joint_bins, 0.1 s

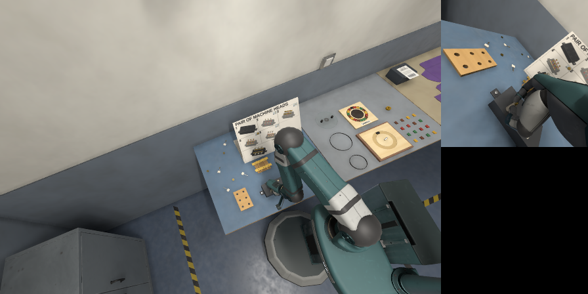R joints 61 65 140 -61 0, 231 -276 47, 0 0 -100, 48 -88 0, 0, tips 18 35 106, 19 56 108, 7 44 63. Torso joints 878. Base. Camera 409 46 1205, 6 -50 -87, -98 12 -13

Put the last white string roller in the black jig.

128 129 127 128 128 0 128 128 128 128 128 128 128 128 128 128 128 128 128
